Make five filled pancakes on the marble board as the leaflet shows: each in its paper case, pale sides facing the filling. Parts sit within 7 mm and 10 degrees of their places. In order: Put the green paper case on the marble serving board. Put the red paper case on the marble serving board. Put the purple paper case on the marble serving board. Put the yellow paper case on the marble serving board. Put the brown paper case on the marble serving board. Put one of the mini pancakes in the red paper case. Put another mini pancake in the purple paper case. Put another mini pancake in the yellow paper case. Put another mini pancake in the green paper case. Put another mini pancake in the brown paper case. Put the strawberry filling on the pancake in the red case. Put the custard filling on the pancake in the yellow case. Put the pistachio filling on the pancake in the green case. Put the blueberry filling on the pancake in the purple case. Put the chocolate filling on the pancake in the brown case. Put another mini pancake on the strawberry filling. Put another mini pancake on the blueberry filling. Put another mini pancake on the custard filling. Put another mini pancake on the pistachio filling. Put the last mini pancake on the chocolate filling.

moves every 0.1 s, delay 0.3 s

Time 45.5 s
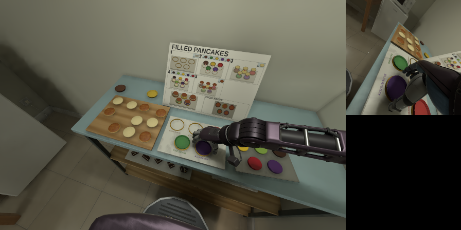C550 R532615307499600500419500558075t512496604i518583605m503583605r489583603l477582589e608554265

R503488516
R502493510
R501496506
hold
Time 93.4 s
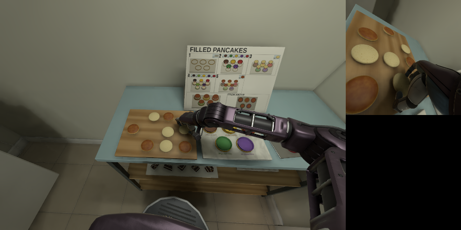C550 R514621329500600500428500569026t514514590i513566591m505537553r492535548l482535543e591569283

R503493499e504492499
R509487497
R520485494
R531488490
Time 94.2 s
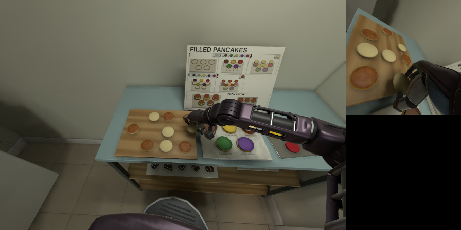C550 R525615326500600500428499569025t513514590i513566591m505537553r492536547l482535543e598564278

R551499486e523490457
R551500486e519490458
R552500485
R550501486
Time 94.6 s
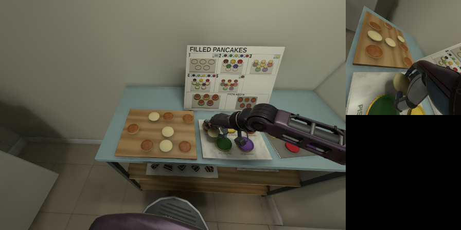C550 R546614321499600501428499569025t513514590i513566591m505537553r492536547l482535543e610561261

R543504488t501505499i501494499r500501500
R534508490
R522511494
R512513496
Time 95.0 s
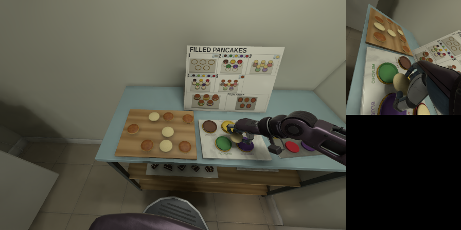C550 R567615315499600501428499569025t513514590i513566591m505537553r492536547l482535543e616559245

R505511499
R501509499
R499505500t500504499i500496499
R499503500t500504500m500500501r500500501l500500501
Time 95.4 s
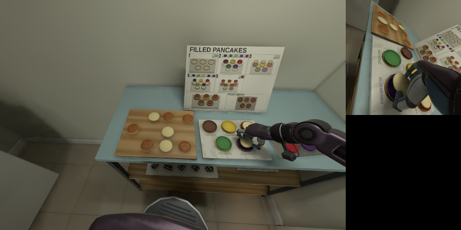C550 R576619312500600500428499569024t514514590i513565591m505537553r492536547l482535543e617560238

Rt500503500
Ri500497500r500499501
Rm500500501
Rr500499501l501499501
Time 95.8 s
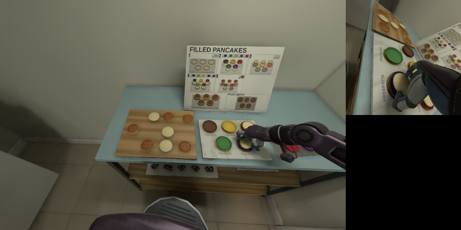C550 R576622313500600500428500569024t514514590i513565591m505537553r492536548l482535543e617560238

Rm500500501
Rt500502500i500498500
Rt500500499i500499500m500500499r500500499l500501499
Rt500498500i500502500m500500499
Rt498496500i499504500
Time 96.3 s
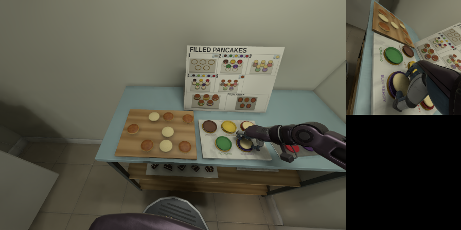C550 R576621313500600500428500569025t514514590i513566592m505537555r492535549l482534544e617561238

Rt499496501
Ri500503500
Ri500502500
Rt501498500i500502500
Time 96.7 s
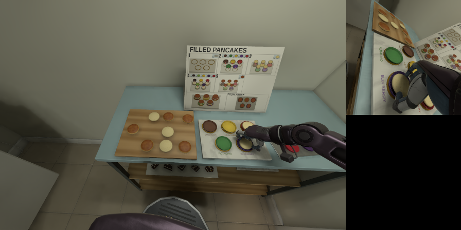C550 R576621313500600500428500569028t513512590i513568592m505537554r492535548l482535543e617561238

Ri500502501
R499500500
Rt500498500
R499499500
R498496500i499502500
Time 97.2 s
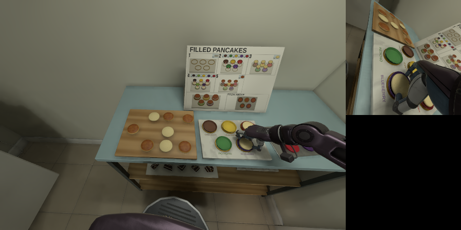C550 R576621313500600500428500569031t513510591i513570592m505537554r492535548l482535543e617560238

R498491500
R492487501i500500499m500499503r500500502l500499501
R482485503i501498499m500500505r500500503l500499503
R468488506m500500505r500499503
R456492508i500499500m500500505r500498503l501498503e494498527
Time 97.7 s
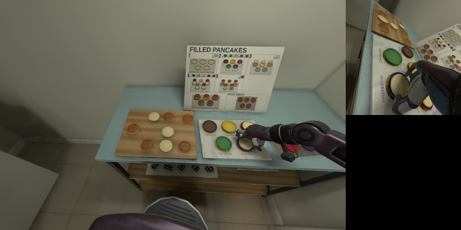C550 R576620312500600500428500569034t513508591i512572592m505537554r492535548l482535543e617560238

R448496509r500498503l501498503e492498533
R446498510m500500503
R445499510r500500502
R445500509m500500501l500500501
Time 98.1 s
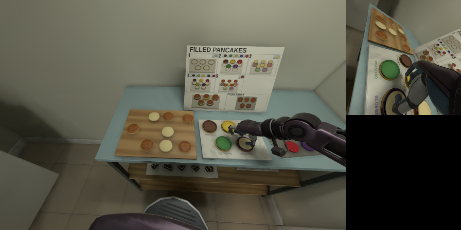C550 R564615315500600500428500569033t513508591i513570591m505537559r492534551l482534546e616559245

R445500509
R445500509r500501501
R445499510l500501501
R445499510e466508540
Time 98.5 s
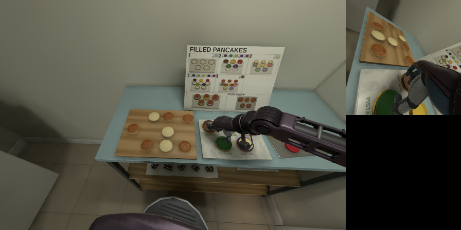C550 R542614318500600500428500569033t513508591i513570592m505537562r492533554l483532549e610561261

R445500509e463506538
R445501509e461506535
R451503508
R460507506
